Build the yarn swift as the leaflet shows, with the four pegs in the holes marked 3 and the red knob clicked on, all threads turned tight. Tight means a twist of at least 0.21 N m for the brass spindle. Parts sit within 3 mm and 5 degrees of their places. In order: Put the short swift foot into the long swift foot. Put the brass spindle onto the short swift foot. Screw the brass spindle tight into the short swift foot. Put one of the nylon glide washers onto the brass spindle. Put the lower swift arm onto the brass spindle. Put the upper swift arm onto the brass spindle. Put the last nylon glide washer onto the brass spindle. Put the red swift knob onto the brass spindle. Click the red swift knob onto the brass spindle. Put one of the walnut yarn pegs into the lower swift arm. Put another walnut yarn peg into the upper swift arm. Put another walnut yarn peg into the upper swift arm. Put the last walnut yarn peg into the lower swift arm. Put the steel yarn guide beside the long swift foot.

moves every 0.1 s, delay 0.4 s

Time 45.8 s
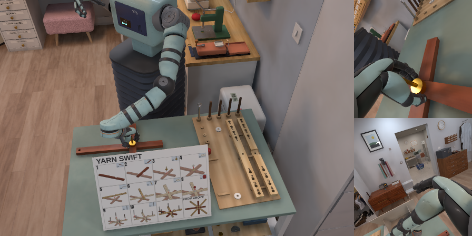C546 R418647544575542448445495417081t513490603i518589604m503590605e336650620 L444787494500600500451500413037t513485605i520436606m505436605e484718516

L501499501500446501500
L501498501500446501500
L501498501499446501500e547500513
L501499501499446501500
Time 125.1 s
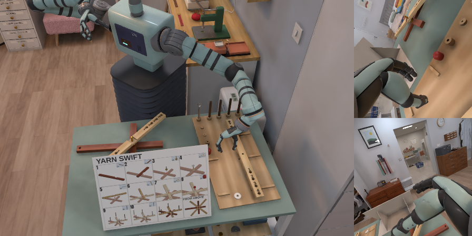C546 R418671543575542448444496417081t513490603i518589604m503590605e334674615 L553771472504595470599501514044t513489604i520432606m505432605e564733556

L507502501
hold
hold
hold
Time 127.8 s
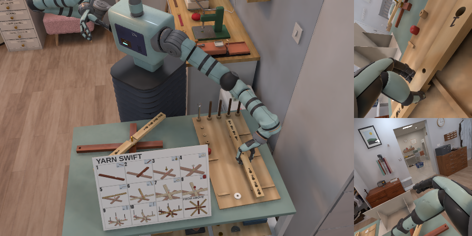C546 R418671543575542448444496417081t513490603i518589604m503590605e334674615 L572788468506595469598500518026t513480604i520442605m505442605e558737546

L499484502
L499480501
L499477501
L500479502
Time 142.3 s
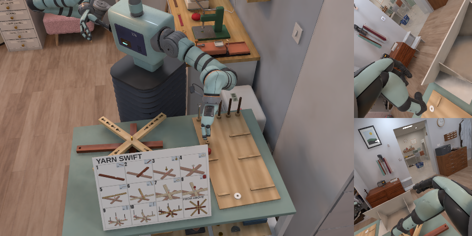C546 R418671543575542448444496417081t513490603i518589604m503590605e334674615 L526720447507600496517502598023t513485590i514436592m505463563e551719527

L527527486499491499500
L519536491499491499500
L514546494500490500500
L510553497500490501500
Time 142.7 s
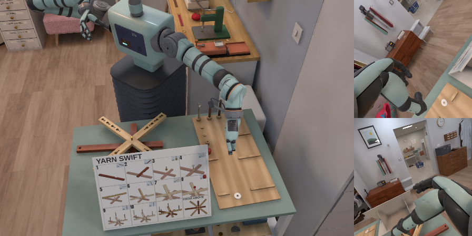C546 R418671543574542448444496417081t513490603i518589604m503590605e334674615 L546726435505600498502501600023t513485590i514436592m505463563e546717523

L507555498500490501500
L505555499500489501500
L502554500500489501500
L501552502500490501500
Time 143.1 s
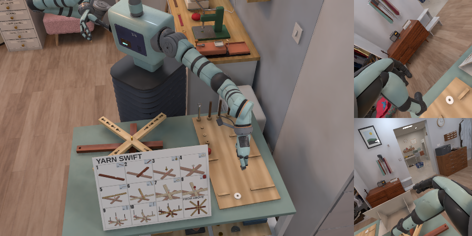C546 R418671543575542448444496417081t513490603i518589604m503590605e334674615 L555741429504600499488501599023t513485590i514436592m505463563e544722522

L501548502500491501500
L500540501500493501500
L500528501499495500500
L500515502
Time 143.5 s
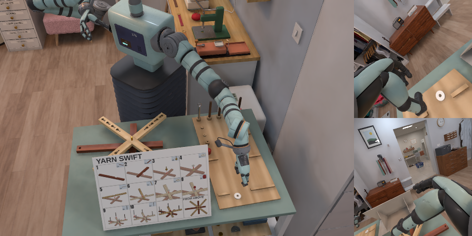C546 R418671543574542448444496417081t513490603i518589604m503590605e334674615 L557766428501600500472500596023t513485590i514436592m505463563e542732523

L499505502
L500499502500500500500
hold
hold
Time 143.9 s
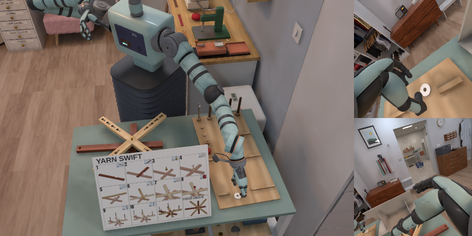C546 R418671543574542448444496417081t513490603i518589604m503590605e334674615 L558784428500600500462500592023t513485590i514436592m505463563e538738523

hold
hold
L499497502
hold
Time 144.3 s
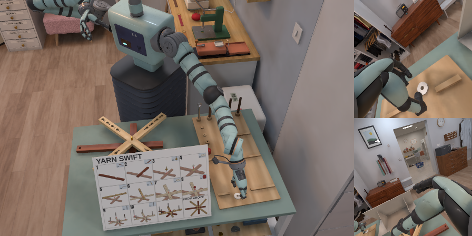C546 R418671543575542448444496417081t513490603i518589604m503590605e334674615 L558786428500600500461500592023t513485590i514436592m505463563e537739523

hold
L500499501
L501504500
L501510499
L501513500
L501514501t500498500i500503500
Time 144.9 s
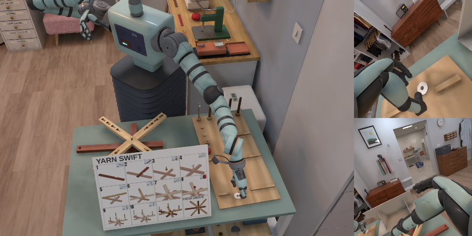C546 R418671543575542448444496417081t513490603i518589604m503590605e334674615 L558786428500600500461500592023t513485590i514436592m505463563e538739523

L500511501t501496500i501505500
L499506502
L499501502t501497500i501505500
Lt500498500i500505500
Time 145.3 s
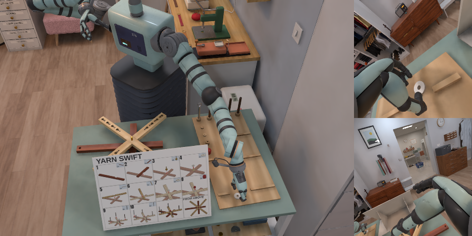C546 R418671543574542448444496417081t513490603i518589604m503590605e334674615 L558790427500600500461500592023t513485590i514436592m505463563e535739521

Lt500498500i500505500
Lt500497500i500505500
Lt500500499i500501500
Lt500498499i500503499m500500498
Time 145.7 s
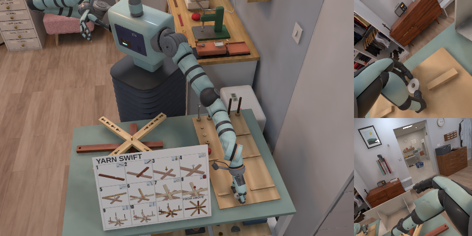C546 R418671543575542448444496417081t513490603i518589604m503590605e334674615 L558794427500600500461500592017t514482590i515441591m505463563e533739520

Lt500496498i501505497m500500497
Li501504498
L500496502t500494499i501507498m500500497
L500493502m500500497
L499489501i501508497
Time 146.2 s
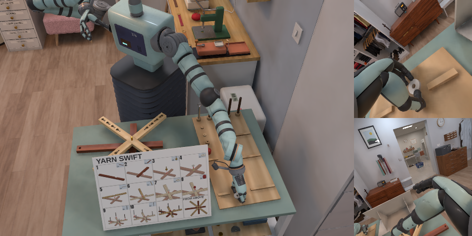C546 R418671543575542448444496417081t513490603i518589604m503590605e334674615 L558794427500600500461500592014t514481590i514444592m505463562e533739520

L499485501m500500497
L500483502
L500484502
L499489502t500494497i501507497m500500498
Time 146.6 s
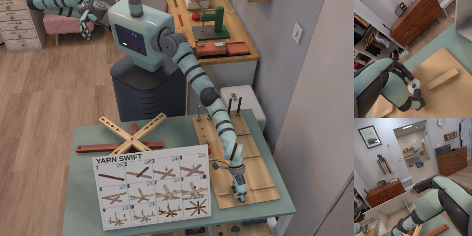C546 R418671543575542448444496417081t513490603i518589604m503590605e334674615 L558793427500600500461500592013t514479591i514444592m505463558e534739521

hold
hold
Lm500499498
L500496502
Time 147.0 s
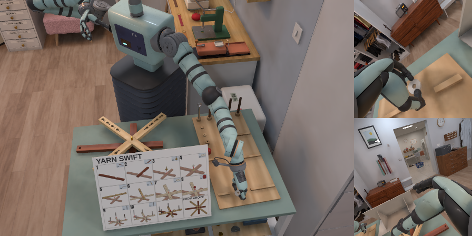C546 R418671543575542448444496417081t513490603i518589604m503590605e334674615 L558788427500600500461500592013t514480592i514445592m505463556e536738521

L500489502t500495497i501506497
L500480501
L500470502i501506498
L499462502t500496498i501506498
L499456502
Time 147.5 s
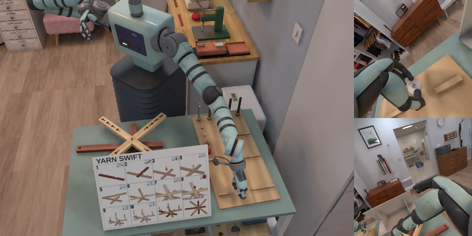C546 R418671543575542448444496417081t513490603i518589604m503590605e334674615 L558787427500600500461500592013t514479591i514445592m505462553e536738522

L500454502
L500454502
L499457501i501505498
L500464501
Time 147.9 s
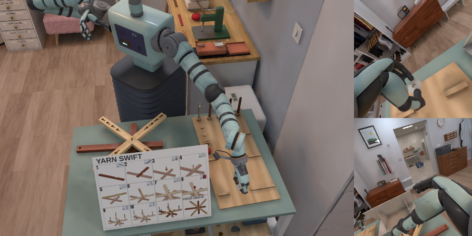C546 R418671543575542448444496417081t513490603i518589604m503590605e334674615 L558775427500600500461500592013t514479591i514444592m505462553e539735522

L500473502t500497498
L500484502
hold
hold
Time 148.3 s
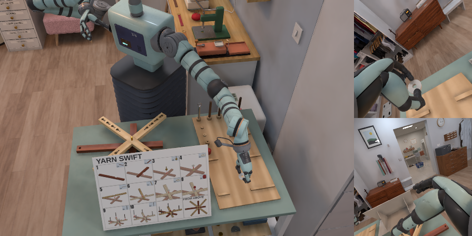C546 R418671543575542448444496417081t513490603i518589604m503590605e334674615 L558756427500600500461500592013t514479591i514444592m505462553e541728521

hold
L499498502
hold
B499493504
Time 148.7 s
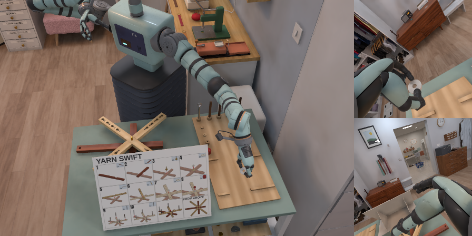C546 R418671543575542448444496417081t513490603i518589604m503590605e334674615 L558749427500600500461500592013t514479591i515444592m505462553e541725520

B497482511
B496470518
B495458524
B494449530
B493443534
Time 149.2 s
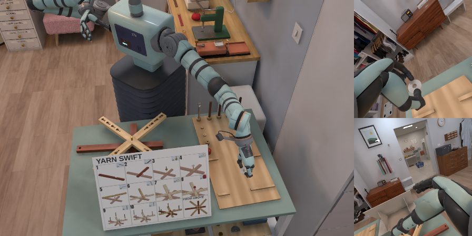C546 R419671543575542449445496416081t513490603i518589604m503590605e333674615 L559751429500600501461499592013t514479591i515444592m505462553e541725521

B493439536
B493438537
B493440535
B493445532
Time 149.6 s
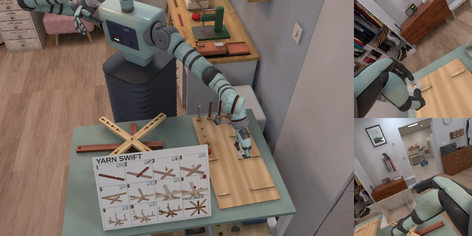C546 R409671556579542455452496412081t513490603i518589604m503590605e320674619 L559749452500600500453500588013t514479591i515444592m505462553e535725540

B494453528
B495462523
B496473516
B498486508
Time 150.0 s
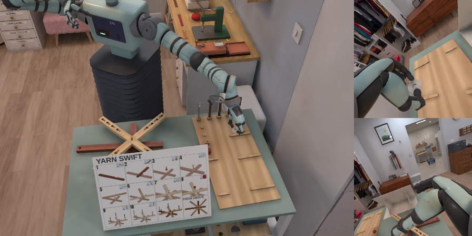C546 R397671568583542464462496408081t513490603i518589604m503590605e302674621 L557749482500600500444500583013t514479591i515444592m505462553e523725566

hold
hold
hold
hold
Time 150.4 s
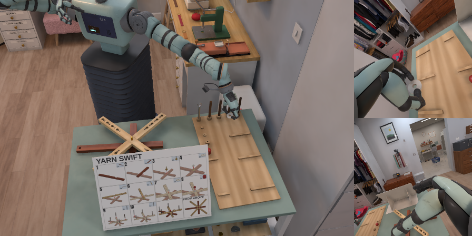C546 R388671576586541469468496405081t513490603i518589604m503590605e290674622 L553748500500600500439500579013t514479591i515444592m505462553e515725583

hold
hold
hold
hold
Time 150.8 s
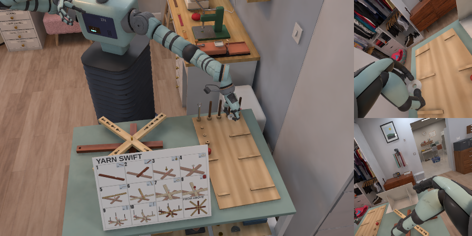C546 R391671574585542469468496405081t513490603i518589604m503590605e289674622 L555750499500600500439499579013t514479591i515444592m505462553e514725584

hold
L498498501
L488495502
L476494502
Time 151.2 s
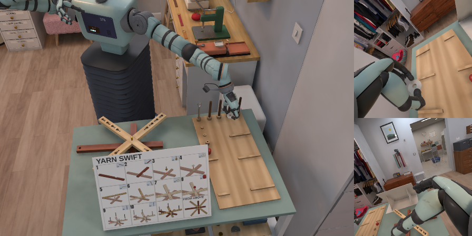C546 R389671575585542469468496405081t513490603i518589604m503590605e289674623 L554749499500600500439500579013t514479591i515444592m505462553e514725584

L464496501499501501500
L454499500499502502500
L448501500499503503500
L446503500498504504500
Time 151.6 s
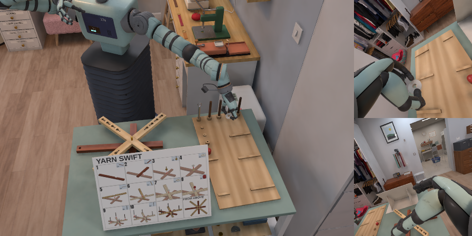C546 R390671575585542469468496405081t513490603i518589604m503590605e289674623 L551749499500600500439500579013t514479591i515444592m505462553e514725584

L445503500498504504500
L445504500499504504500
L445504500499504504500
L444503500498504505500
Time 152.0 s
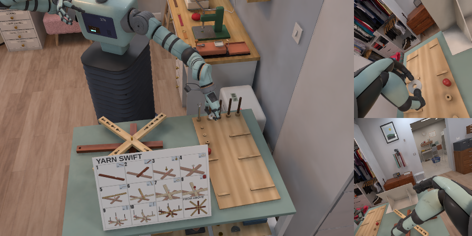C546 R390671575585542469468496405081t513490603i518589604m503590605e289674623 L531749498498600498441500581013t514479591i515444592m505462553e514732587

L444504500498504505500
L445505500498504504500
L446505500498505504500
L446507500498505504500
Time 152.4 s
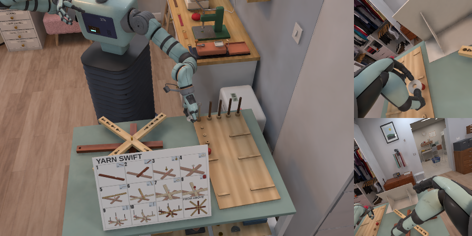C546 R390671575585542469468496405081t513490603i518589604m503590605e289674622 L507752498493600496446500584013t514479591i515444592m505462553e510739586

L447511499498504504500
L448516499498504504500
L450519498498504503500
L451520498498504503500
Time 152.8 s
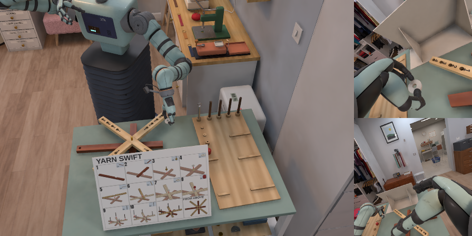C546 R390671575585542469468496405081t513490603i518589604m503590605e289674622 L483755497488599493452500588013t514479591i515444592m505462553e505744583

L454520498498504504500
L459520499499503504500
L470518499499502503500
L482514500499502502500
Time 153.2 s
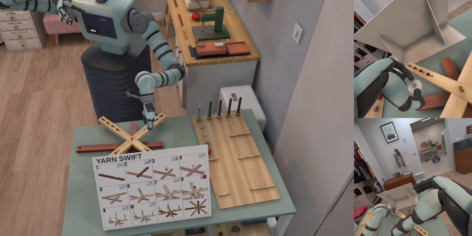C546 R389671575585542469468496405081t513490603i518589604m503590605e289674622 L461763496483598492457500590013t514479591i515444592m505462553e496750579

L492507501
L497501502499501500500
hold
L500498501
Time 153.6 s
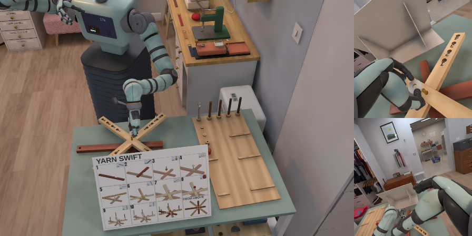C546 R389671575585542469468496405081t513490603i518589604m503590605e289674622 L445772494478597491460499592013t514479591i515444592m505462553e487755577

hold
L501500501
L501502501
L501503501
L501503501
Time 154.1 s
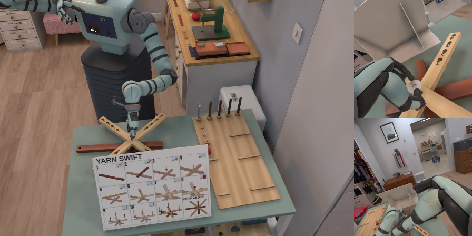C546 R389671575585542469468496405081t513490603i518589604m503590605e289674622 L444773494478597491462500592013t514479591i515444592m505462553e486756578

L500502501
L499502501
L500502501
L500501501
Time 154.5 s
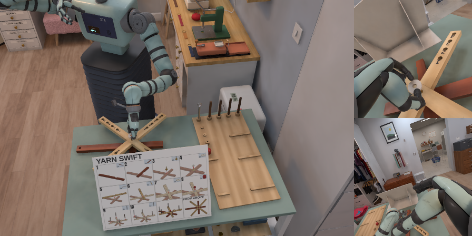C546 R389671575585542469468496405081t513490603i518589604m503590605e289674622 L444775494478597491462500592013t514479591i515444592m505462553e486757578

L500501501
L500503502
L499503502
L499503501
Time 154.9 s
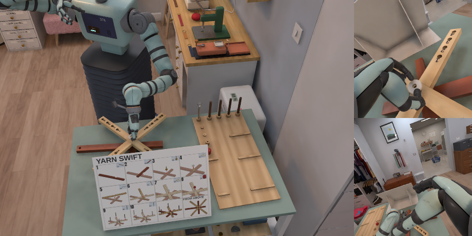C546 R389671575585542469468496405081t513490603i518589604m503590605e289674622 L444777494478597491462500592013t514479591i515444592m505462553e486757579

L500503501
L500503501
L499503501
L499502502
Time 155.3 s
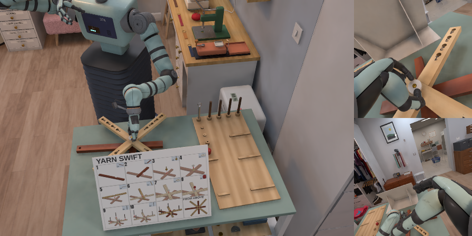C546 R389671575585542469468496405081t513490603i518589604m503590605e289674622 L444779494478597491462500592013t514479591i515444592m505462553e486758579

L500501502
L500499501
hold
hold
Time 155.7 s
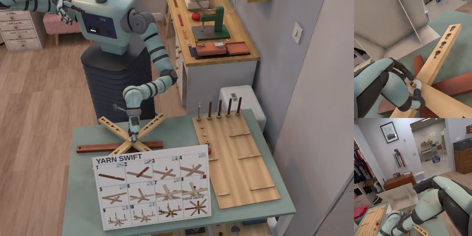C546 R389671575585542469468496405081t513490603i518589604m503590605e289674622 L444781494478597491462500592013t514479591i515444592m505462553e486758580

Lt500498499i501504498m500500501
Lt500499500i500502500m500500501
Lt500501500i500499500m500500499
Lt500502500i500498500m500500499
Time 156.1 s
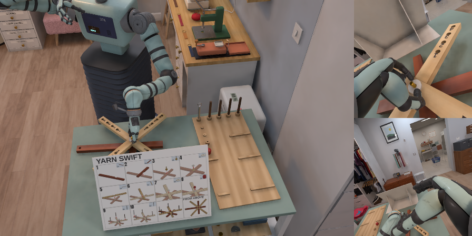C546 R389671575585542469468496405081t513490603i518589604m503590605e289674622 L444781494478597491462500592013t514479591i515444592m505462553e486758580

Lt500503500i500497500
Lt499506500i499493499m500501503
Lt499504499m500501505
Lm500500506
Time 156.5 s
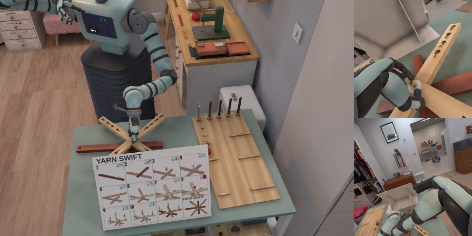C546 R389671575585542469468496405081t513490603i518589604m503590605e289674622 L444781494478597491462500592014t514479591i515444592m505462553e486758580

Lm500500505
Lm500500505
L500497501
L500490501m500500503
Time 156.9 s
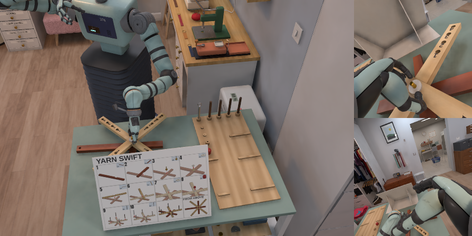C546 R389671575585542469468496405081t513490603i518589604m503590605e289674622 L444781494478597491462500592022t513484591i514437591m505463556e486758580

L499483501
L499479501
L500479501
L500486501
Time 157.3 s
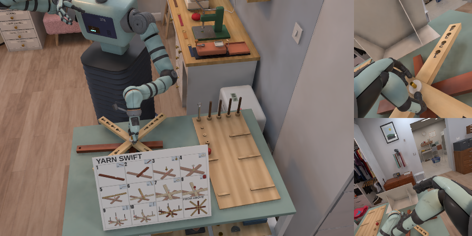C546 R389671575585542469468496405081t513490603i518589604m503590605e289674622 L444781494478597491462500592022t513485590i514437591m505463561e486758580

L500494502
hold
L500498501
hold
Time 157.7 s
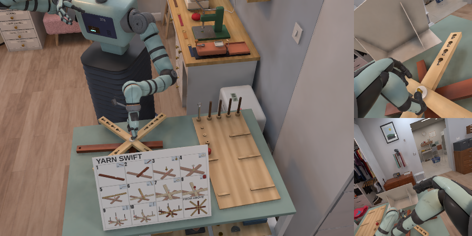C546 R389671575585542469468496405081t513490603i518589604m503590605e289674622 L444773494478597490462500592022t513485590i514437591m505463562e486757578

Lt501501503i500497504m500500503
Lt501508510i501489511m499497518
Lt502518514i502480513m499479536
Lt501523510i503479508m500459538
Lt501518504i504489503m501451525
Lt498509500i505497501
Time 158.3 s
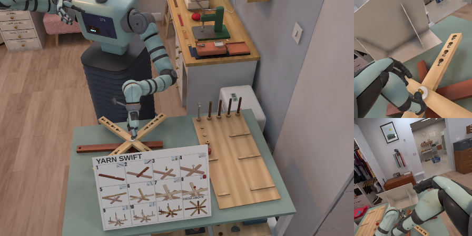C546 R389671575585542469468496405081t513490603i518589604m503590605e289674622 L444773494478597491462500592023t513485590i514436592m505463563e486756578

Lt498504499i504498500m501481500
hold
hold
Lm500499500
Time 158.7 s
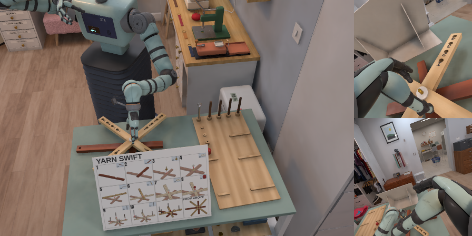C546 R389671575585542469468496405081t513490603i518589604m503590605e289674622 L444773494478597491462500592073t515506604i516413604m505429605e486756578

hold
L503494501t499490501i500505501m500507500
L509485500501499498500t500484501i500511501m500513500
L521482498502499495500t500484501i500512500m500513500
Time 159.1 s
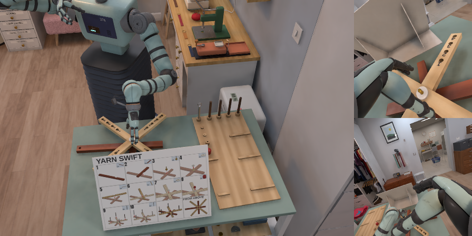C546 R389671575585542469468496405081t513490603i518589604m503590605e289674622 L444773494478597491462500592081t513510603i520411604m506410605e486756578

L535485496503500492500t500487500i500511500m500512500
L545491495504500490500t500488500i500511500m500512500
L550498495505500489500t500493500i500512500m500512500
L552502495505500488500i500501500m500501500
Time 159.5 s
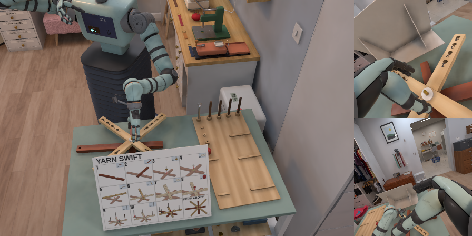C546 R389671575585542469468496405081t513490603i518589604m503590605e289674622 L448769494480598491461500592068t513499604i520419606m505419605e486755577

L552503495505500488500t500492500i500501500m500501500
L552504496505500488500t500501500i500501500
L551505496504500488500t500498500i500505500m500504500
L551505495504500488500t500502500i500502500m500502500
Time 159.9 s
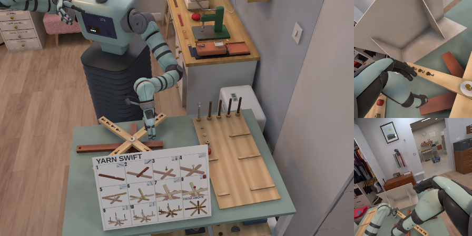C546 R390671575585542469468496405081t513490603i518589604m503590605e289674622 L468767491495600498461500592042t513487604i520433605m505433605e493749576

L551505495504500488500t500499500m500501500
L551505495504500488500t500494500i500502500m500502500
L551506496504500488500t500499500i500501500m500501500
L549507496504500488500t500501500i500502500m500502500
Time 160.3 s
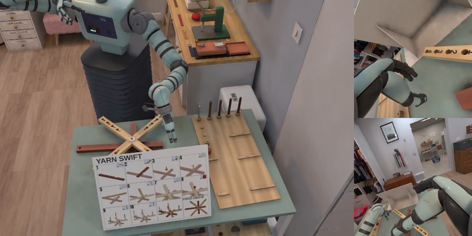C546 R390671575585542469468496405081t513490603i518589604m503590605e289674622 L492770489512599506461499592039t513485604i520434605m505433605e500743578

L546508496504500489500
L538507497502500492500
L527507498
L515505500t500501500
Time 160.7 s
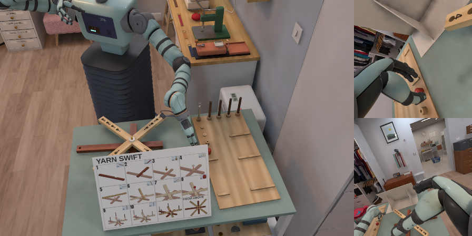C546 R390671575585542469468496405081t513490603i518589604m503590605e289674622 L515774487529595513461499592035t513482605i520435606m505435605e503738577

L505501501
hold
L499498501500500500500
hold
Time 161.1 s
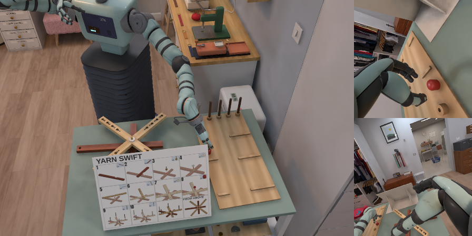C546 R390671575585542469468496405081t513490603i518589604m503590605e289674622 L531778485537591516461499592036t513485604i520436606m505436605e502735574

hold
L498503501
L498509500
L498514500
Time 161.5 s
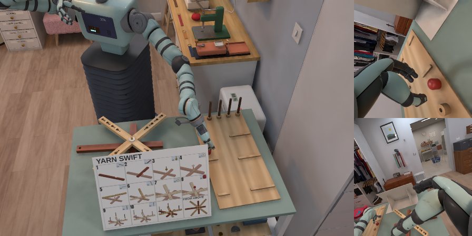C546 R389671575585542469468496405081t513490603i518589604m503590605e289674622 L532778485537591516461499592037t513485605i520436606m505436605e501734574

L499515500
L499515501
L499512502t500497500i500503500m500503500
L500507502t500495500i500506500m500505500
